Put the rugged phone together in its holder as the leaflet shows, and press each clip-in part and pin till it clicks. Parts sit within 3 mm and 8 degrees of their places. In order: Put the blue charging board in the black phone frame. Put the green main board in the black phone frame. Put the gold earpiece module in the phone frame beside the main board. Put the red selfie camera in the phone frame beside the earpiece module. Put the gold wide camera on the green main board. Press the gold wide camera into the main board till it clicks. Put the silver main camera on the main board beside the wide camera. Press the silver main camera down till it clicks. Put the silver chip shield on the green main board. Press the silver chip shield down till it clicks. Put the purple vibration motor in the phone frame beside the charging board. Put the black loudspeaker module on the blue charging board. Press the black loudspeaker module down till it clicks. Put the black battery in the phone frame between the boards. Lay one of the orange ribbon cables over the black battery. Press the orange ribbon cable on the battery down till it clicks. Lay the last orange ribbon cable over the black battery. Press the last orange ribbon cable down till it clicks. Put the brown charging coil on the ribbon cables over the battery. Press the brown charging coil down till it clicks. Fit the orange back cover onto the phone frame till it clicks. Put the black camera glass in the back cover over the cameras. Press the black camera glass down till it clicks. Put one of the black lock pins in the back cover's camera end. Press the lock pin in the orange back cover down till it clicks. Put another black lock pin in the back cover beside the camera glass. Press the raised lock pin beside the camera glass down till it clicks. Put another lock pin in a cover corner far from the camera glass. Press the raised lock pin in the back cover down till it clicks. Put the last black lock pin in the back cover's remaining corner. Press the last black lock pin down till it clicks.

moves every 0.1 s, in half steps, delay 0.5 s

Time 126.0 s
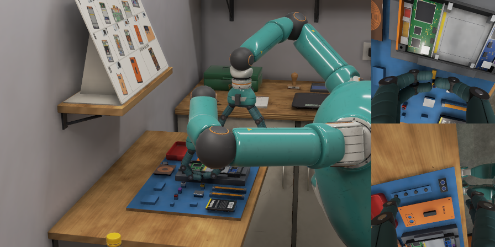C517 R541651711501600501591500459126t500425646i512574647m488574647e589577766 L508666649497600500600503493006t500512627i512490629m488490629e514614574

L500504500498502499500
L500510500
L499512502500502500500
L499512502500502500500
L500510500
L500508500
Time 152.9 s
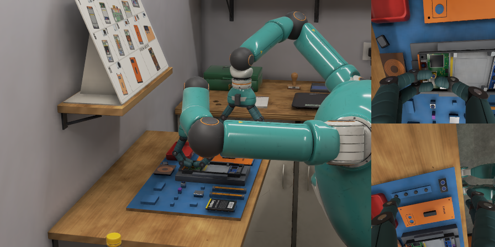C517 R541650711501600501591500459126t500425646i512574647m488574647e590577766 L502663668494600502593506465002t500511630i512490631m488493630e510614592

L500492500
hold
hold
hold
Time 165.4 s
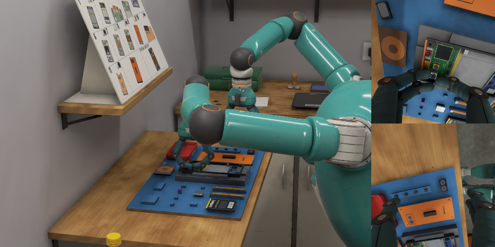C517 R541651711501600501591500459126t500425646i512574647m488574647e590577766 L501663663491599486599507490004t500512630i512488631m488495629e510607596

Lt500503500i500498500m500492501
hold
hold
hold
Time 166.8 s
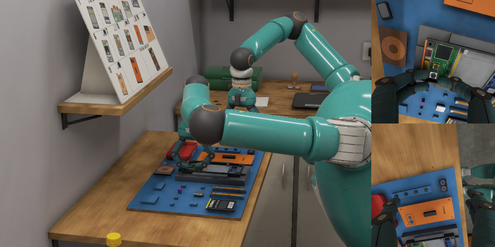C517 R541650711501600501591500459126t500425646i512574647m488574647e590577766 L501661663493599488600507501016t500517630i512484631m488484631e511607595

L499506502503492499500
L500508500
L502514501
L502518501
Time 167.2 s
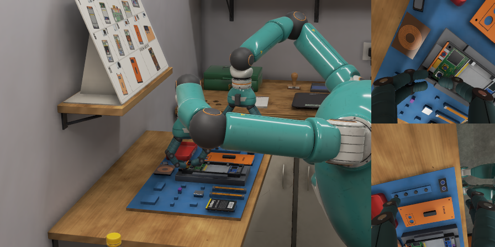C517 R541651711501600501591500459126t500425646i512574647m488574647e590577766 L498661663499600498592501539018t500518630i512484631m488483631e511609590

L500520500
L500522500i500499500
L500524500t500502503
Lt500503504
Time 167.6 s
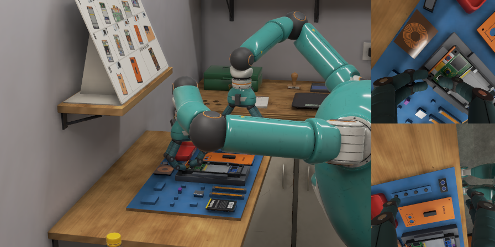C517 R541650711501600501591500459126t500425646i512574647m488574647e590577766 L498662663500600499591500542017t500518629i512484631m488483631e511610590

L499522497t500503505i500499502
Lt500503506i500499503
Lt500504506
Lt500504506
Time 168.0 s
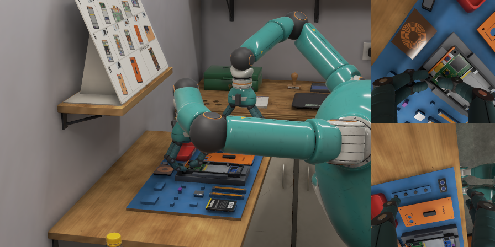C517 R541650711501600501591500459126t500425646i512574647m488574647e589577766 L498664664500600500591500542016t500516626i512483629m488483631e511610590

Lt500505507i500499503
Li500498504
L499526497
L499528497t500506507
Lt500507508
hold
Lt500508508
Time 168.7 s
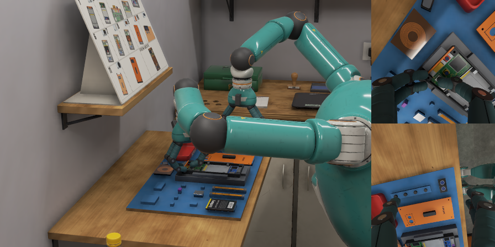C517 R541650711501600501591500459126t500425646i512574647m488574647e589577766 L498663664500600500591500542016t500516628i512484630m488483631e511610590

hold
Li500497504
Lt500509509
L499526497t500510509
L497512497
L495496494496502499500t500515508i500492503m500496500
L500486479498512499500t500515507i500491502
L511480459500526500500t500513504i500496499e508486461
L520482431499544497500t500507501i500501497e515488433
L523488409499558497500t500495495e523494413
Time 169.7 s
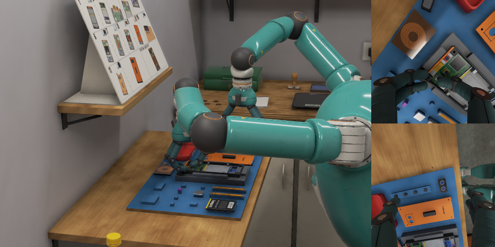C517 R541651711501600501591500459126t500425646i512574647m488574647e589577766 L498662664500600500591500542018t500518631i512482633m488483631e511610590

L523500400501564496500t500491494e532498407
L523512402501564496500
L517524426499550496500
L511530451499532496500t500498499
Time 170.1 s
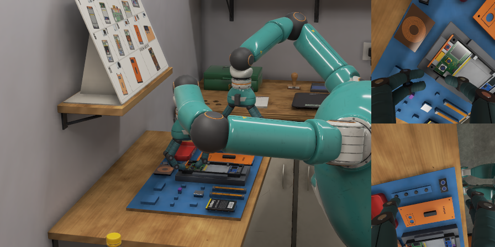C517 R541651711501600501591500459126t500425646i512574647m488574647e590578766 L500659655501600499597499524037t500532636i512477632m488479631e512608582

L505526478499516497500
L502518494
L500510500
L500508500
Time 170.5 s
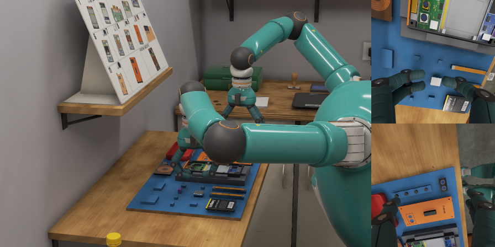C517 R541650711501600501591500459126t500425646i512574647m488574647e590577766 L505662634504600499597496478027t500523630i512478631m488479631e519609563

hold
hold
hold
hold
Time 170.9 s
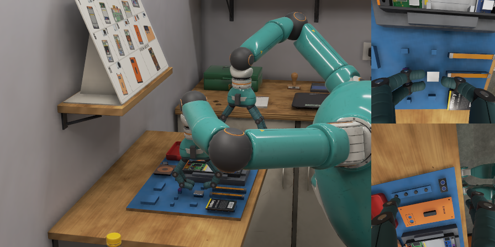C517 R541650711501600501591500459126t500425646i512574647m488574647e590577766 L505665633504600499596495474026t500522630i512478631m488479631e521610560

hold
L500504500
L500508500500498500500
L500512500
L500510500
L500506500
L500504500
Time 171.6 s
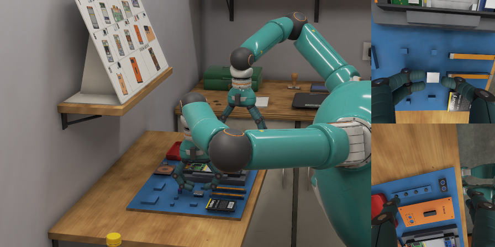C517 R541650711501600501591500459126t500425646i512574647m488574647e590577766 L505666633504600499596495474026t500522630i512478631m488479631e520611560

hold
hold
Lt500496500i500504500m500504500
Li500505500m500505500
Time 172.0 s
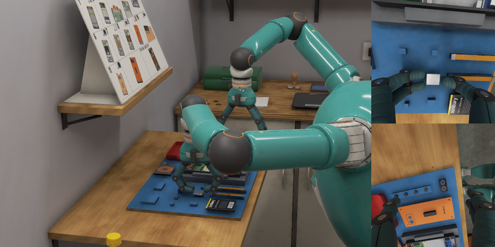C517 R541650711501600501591500459126t500425646i512574647m488574647e590577766 L505668632505600498597495475026t500522630i512478631m488479631e520611560

Lt500496500i500505500m500505500
Lt500497500i500505500m500505500
Lt500502500i500505500m500500499
Lt500499498i500502498m500502498
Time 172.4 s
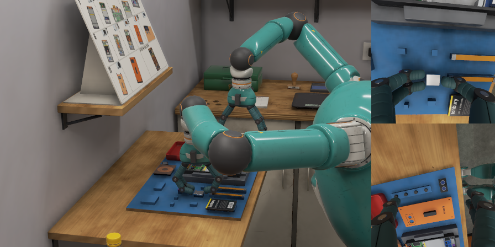C517 R541650711501600501591500459126t500425646i512574647m488574647e590577766 L505668632505600498597495475025t500521630i512479631m488480631e520612560

Lt500496497i500503498m500504498
Lt500493496i500503497m500505498
hold
Lt500492497i500505498m500506498
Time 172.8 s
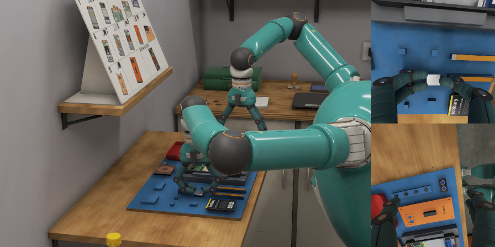C517 R541650711501600501591500459126t500425646i512574647m488574647e590577766 L505668632504600499597495475019t500520630i512484631m488484631e520612560

hold
hold
L498498499
L499490502
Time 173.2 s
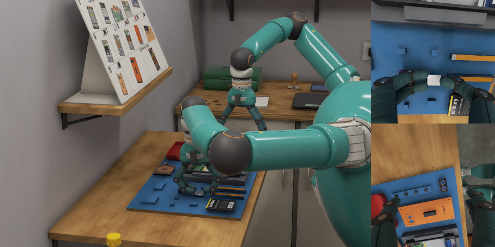C517 R541650711501600501591500459126t500425646i512574647m488574647e590577766 L505668632504600499597495475019t500520630i512484630m488484630e520612560

L501474511502500501500
L500460525501500503500
L500456554503500505500
L501460584505502506500
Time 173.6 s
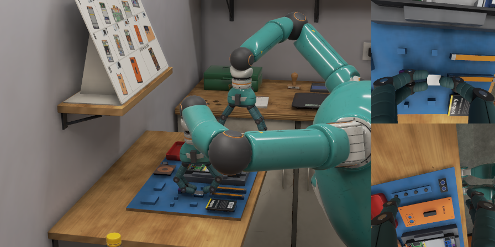C517 R541651711501600501591500459126t500425646i512574647m488574647e590577766 L505667632505600498597495475019t500519630i512484631m488484630e520612560

L502472606506500508500e467484590
L500484618505500510500
L501494616506500508500
L500504605506500508500
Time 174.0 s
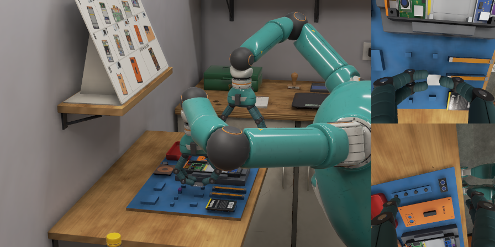C517 R541650711501600501591500459126t500425646i512574647m488574647e590577766 L505659641502600500597498475019t500519630i512484631m488484630e518609565

L500514580506500508500
L501518557
L501518530503500503500
L499516508
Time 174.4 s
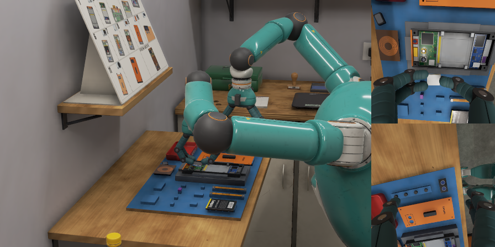C517 R541650711501600501591500459126t500425646i512574647m488574647e590577766 L505656663497600503597504474019t500519630i512484631m488484630e512607586

L501512498
L499506497
hold
hold
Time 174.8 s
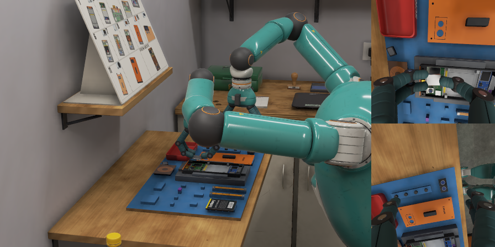C517 R541650711501600501591500459126t500425646i512574647m488574647e590577766 L505659676492600506596509474019t500519630i512484631m488484630e510609598

L500500500
hold
hold
L502506501500502500500
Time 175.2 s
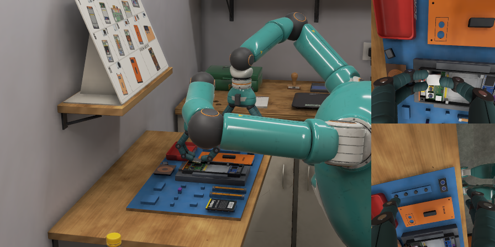C517 R541650711501600501591500459126t500425646i512574647m488574647e590577766 L505661676492599506596509474019t500519630i512484631m488484630e510610597

L503510499
L503510499
L500508500
hold
L500502500t500495497i500504498m500505498
Lt500498499i500501499m500502499
Lt500501500i500499500m500499500
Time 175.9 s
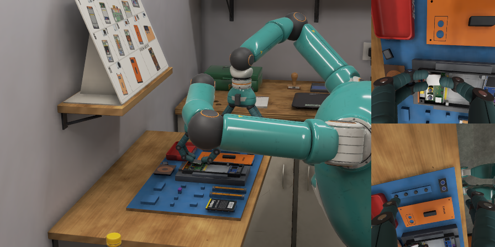C517 R541651711501600501591500459126t500425646i512574647m488574647e590577766 L506663676492599507596509473019t500519630i512484631m488484630e510611597

Lt500502500i500498500m500498500
Lt500504500i500496500m500496500
Lt500503500i500496500
hold
hold
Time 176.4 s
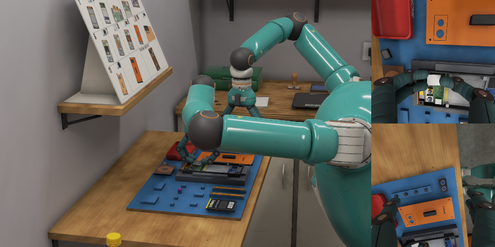C517 R541650711501600501591500459126t500425646i512574647m488574647e590577766 L506663676492599507596509473019t500519630i512484631m488484630e510611597

hold
hold
hold
hold
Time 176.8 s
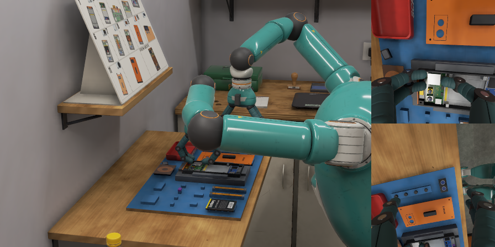C517 R541650711501600501591500459126t500425646i512574647m488574647e590577766 L506663676492599507596509473026t500523630i512479631m488480631e510611597

L497494503498516499500
L494488506494532498500
L489488509492548498500
L486496512492558498500t500499500
L486504510492554498500t500499499
L491508508494540498500
L496506505498522499500
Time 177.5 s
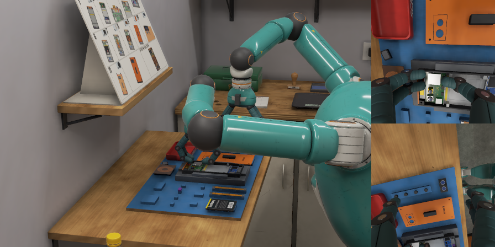C517 R541650711501600501591500459126t500425646i512574647m488574647e590577766 L505662676493600506594508466026t500523630i512479631m488480631e510611598

L497504501
L500510500
L501516498
L503518499e500500500
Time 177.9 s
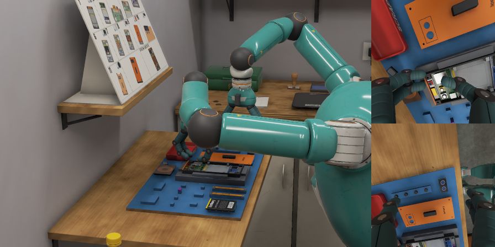C517 R541651711501600501591500459126t500425646i512574647m488574647e590577766 L503662678497600502574504433026t500522630i512479631m488480631e510612602

L501522498
L500524500t500501503
L500524500
L500522500t500502505
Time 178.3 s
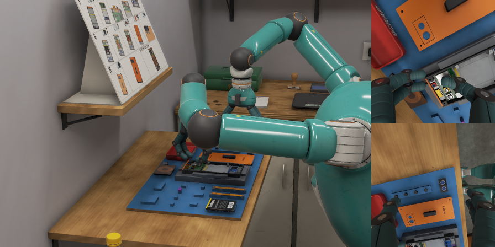C517 R541650711501600501591500459126t500425646i512574647m488574647e590577766 L502664678497600502570503429025t500521628i512479631m488480631e509613602

Lt500503506
hold
Lt500504507m500502500
Lt500504508
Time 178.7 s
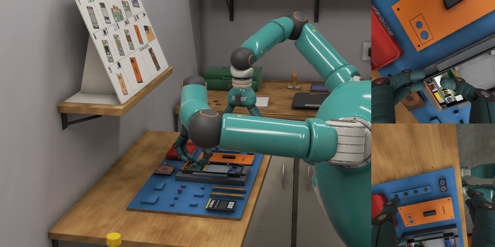C517 R541650711501600501591500459126t500425646i512574647m488574647e589577766 L503665678497600502570503429024t500520626i512479631m488479631e510612602

Lt500505508
Lt500505509m500503500
L500526500t500506508m500503499
L500530500t500507509
hold
Lt500508509m500504498
hold
Lt500509510
Lt500510510
